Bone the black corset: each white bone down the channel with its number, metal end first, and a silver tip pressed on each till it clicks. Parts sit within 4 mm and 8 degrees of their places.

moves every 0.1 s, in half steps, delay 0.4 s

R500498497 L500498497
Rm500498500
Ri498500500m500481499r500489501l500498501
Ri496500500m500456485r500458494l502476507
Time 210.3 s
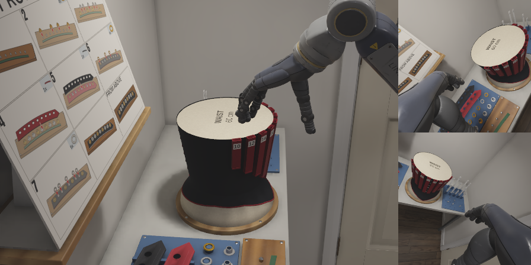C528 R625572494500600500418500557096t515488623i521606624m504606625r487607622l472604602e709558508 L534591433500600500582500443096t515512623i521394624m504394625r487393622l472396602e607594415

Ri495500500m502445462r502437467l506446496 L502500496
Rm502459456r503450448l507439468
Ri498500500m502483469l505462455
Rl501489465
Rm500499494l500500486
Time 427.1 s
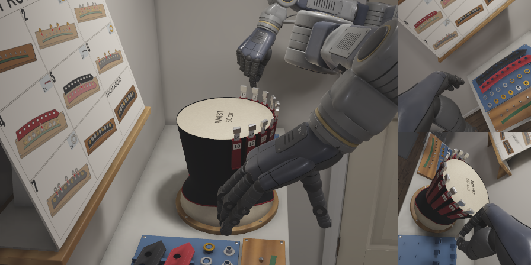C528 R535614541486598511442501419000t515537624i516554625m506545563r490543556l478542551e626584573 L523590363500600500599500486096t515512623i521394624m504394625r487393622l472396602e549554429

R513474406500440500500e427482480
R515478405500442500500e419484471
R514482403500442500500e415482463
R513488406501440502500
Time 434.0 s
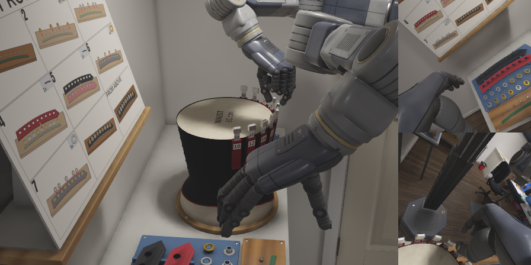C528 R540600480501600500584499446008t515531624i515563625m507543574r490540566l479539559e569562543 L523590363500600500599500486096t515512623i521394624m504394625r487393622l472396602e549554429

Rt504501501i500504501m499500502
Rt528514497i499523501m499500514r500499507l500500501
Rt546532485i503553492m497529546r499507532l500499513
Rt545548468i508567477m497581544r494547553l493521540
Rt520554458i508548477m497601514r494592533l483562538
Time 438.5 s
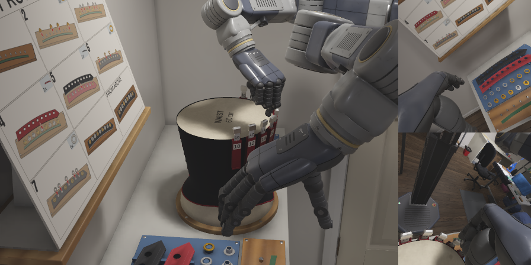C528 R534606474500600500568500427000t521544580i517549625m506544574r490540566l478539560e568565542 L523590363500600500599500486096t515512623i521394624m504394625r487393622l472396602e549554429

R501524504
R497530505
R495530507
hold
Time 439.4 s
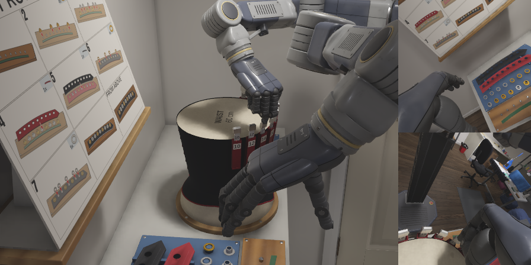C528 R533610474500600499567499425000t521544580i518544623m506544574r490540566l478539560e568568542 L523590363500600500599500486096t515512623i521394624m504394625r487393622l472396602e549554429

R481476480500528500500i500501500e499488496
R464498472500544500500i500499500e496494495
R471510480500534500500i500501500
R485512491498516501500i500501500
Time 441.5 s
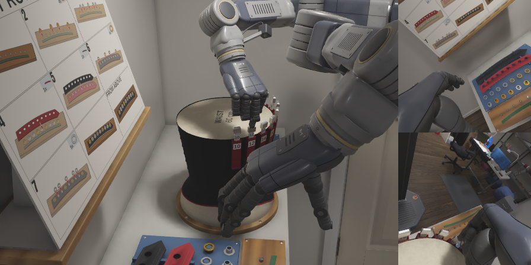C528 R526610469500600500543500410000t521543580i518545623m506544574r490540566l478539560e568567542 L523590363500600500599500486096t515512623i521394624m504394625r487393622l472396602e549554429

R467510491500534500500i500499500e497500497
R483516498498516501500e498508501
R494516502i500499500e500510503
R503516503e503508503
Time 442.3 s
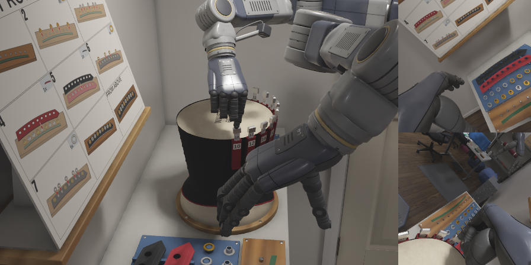C528 R517608467500600499517499401000t521544580i517548625m506544574r490540566l478539560e567565542 L523590363500600500599500486096t515512623i521394624m504394625r487393622l472396602e549553429

R499532508
Ri499506502
hold
Ri499507502
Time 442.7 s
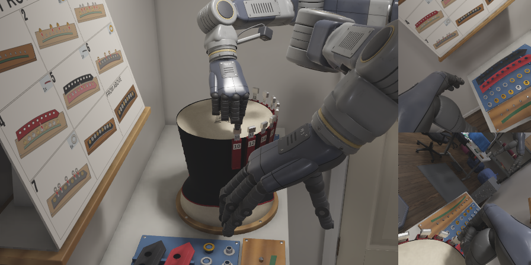C528 R518610467499600499517499401000t521544580i518545624m506544574r490540566l478539560e568566542 L524590362500600500599500486096t515512623i521394624m504394625r487393622l472396602e549553429

R500522510
R501508507
R502490506
R505474509500504500500i499507502
R509462521497508500500i499507502e512480518
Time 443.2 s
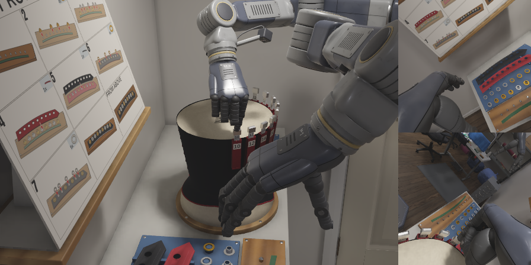C528 R517610467499600498517499401000t521544580i518544623m506544574r490540566l478539560e568567542 L523590363500600500599500486096t515512623i521394624m504394625r487393622l472396602e549554429

R517458558492516499500i499503501e540486552
R522462596489528499500i500501500e568502579
R523476619484534500500i500498500e583514585
R521488623484534500500e592522577
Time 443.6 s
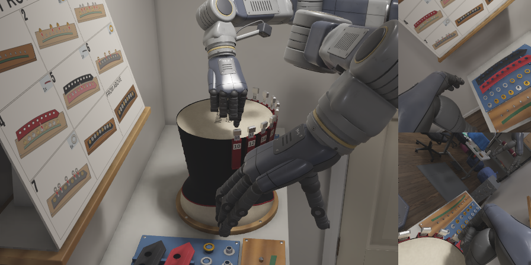C528 R517608468500600499515499401000t521544580i517547624m506544574r490540566l478539560e568566542 L522590363500600500599500486096t515512623i521394624m504394625r487393622l472396602e549554429

R520496621484534500500e591532563
R520502616486532501500e592536551
R521508610487532503500e591532541
R519514601487530503500e578532529
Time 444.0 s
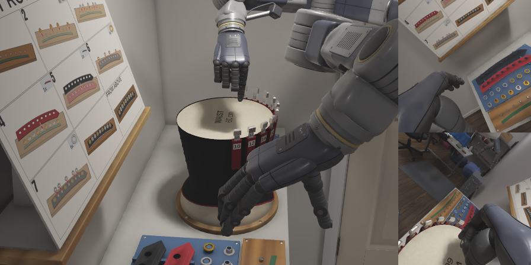C528 R521600489499599490494490401000t521544580i517549625m506544574r490540566l478539560e582565558 L523590363500600500599500486096t515512623i521394624m504394625r487393622l472396602e549553429

R516524588490526503500e566534518
R513534575493522504500e554536510
R508528548494514502500e534528503
R503518523498508501500e517512502
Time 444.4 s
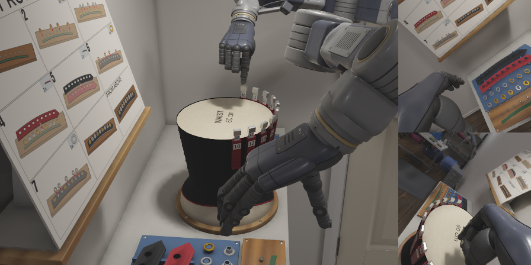C528 R525601514493598479470478407000t521544580i517547624m506544574r490540566l478539560e603572570 L523590363500600500599500486096t515512623i521394624m504394625r487393622l472396602e549554429

R502514506
R502516496
R501518494500500500500
R501524494
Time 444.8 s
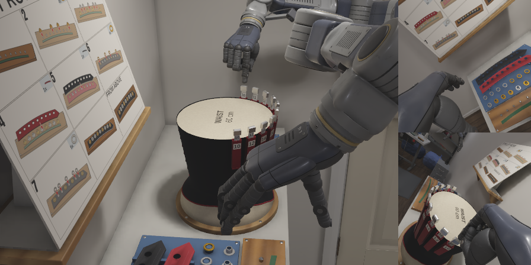C528 R527607528488596474458472414000t521544580i517547624m506544574r490540566l478539560e615579573 L523590363500600500599500486096t515512623i521394624m504394625r487393622l472396602e549553429

R499532496
R499534496
R499532496
hold
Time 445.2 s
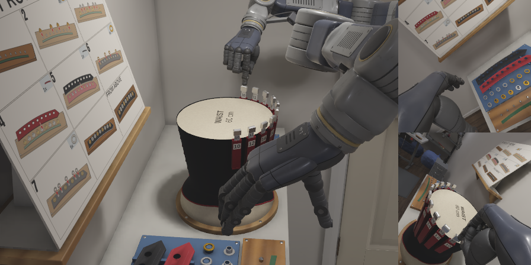C528 R527608528487596474457471414000t521544580i518545624m506544574r490540566l478539560e616581573 L523590363500600500599500486096t515512623i521394624m504394625r487393622l472396602e549553429

hold
Ri499504501
R502528496
R502516499i499507502
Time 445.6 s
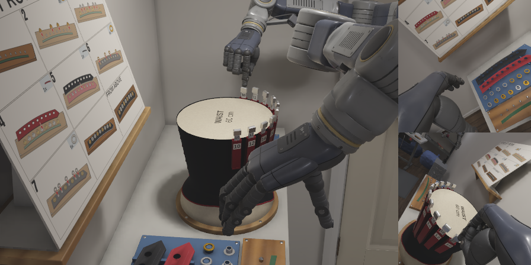C528 R526609528486596474457470415000t521544580i518545623m506544574r490540566l478539560e616582572 L524590363500600500599500486096t515512623i521394624m504394625r487393622l472396602e549554429

R504498499
R509480498502504499500i499504501e509482505
R516466494502512499500i499504501
R536476481503530500500i500502501
R549496468501542502500i500501500
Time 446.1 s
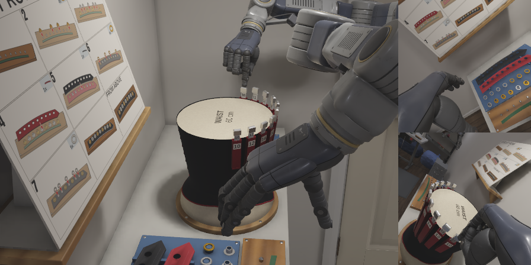C528 R527609528487596474457471414000t521544580i518546624m506544574r490540566l478539560e616582572 L523590363500600500599500486096t515512623i521394624m504394625r487393622l472396602e549554429

R540508473498534501500
R517512486498516501500e528502500
R502518493i500499500e504504499
R496518495i500498500e500506500
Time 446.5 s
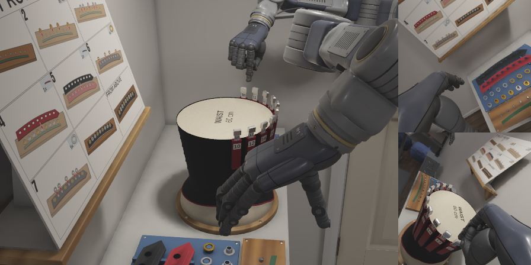C528 R531605526484596478444473422000t521544580i517548624m506544574r490540566l478539560e623579574 L523590363500600500599500486096t515512623i521394624m504394625r487393622l472396602e549553429

R499518496500500500500i500500501
R500526497
R499532498i499504501
R499538498
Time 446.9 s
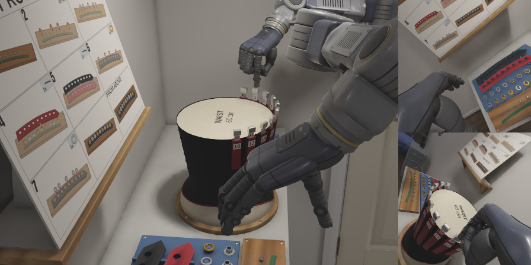C528 R534608523481596479435472429000t521544580i518546624m506544574r490540566l478539560e632580574 L523590363500600500599500486096t515512623i521394624m504394625r487393622l472396602e549553429

R499532498
Ri499507502
hold
Ri499508503
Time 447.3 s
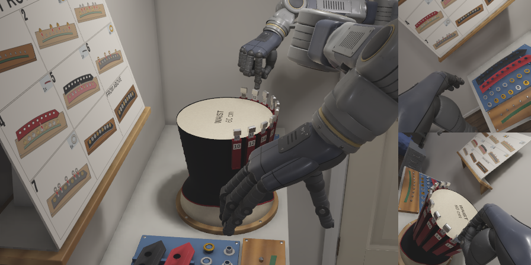C528 R534609523480596479435471430000t521544580i518545624m506544574r490540566l478539560e632581574 L524590363500600500599500486096t515512623i521394624m504394625r487393622l472396602e549554429

R500528500i499505502
R501516502i499505502
R501500502
R504482499503504497500e504476505
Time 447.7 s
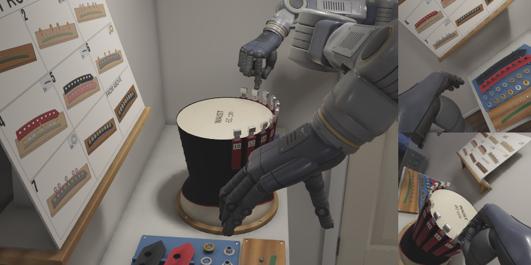C528 R534609522479595478435470430000t521544580i518546624m506544574r490540566l478539560e632582574 L524590363500600500599500486096t515512623i521394624m504394625r487393622l472396602e549554429

R512468493502512499500
R530476473502530499500i500499500
R541494458501544502500
R532506463500534503500i500498499e536452499
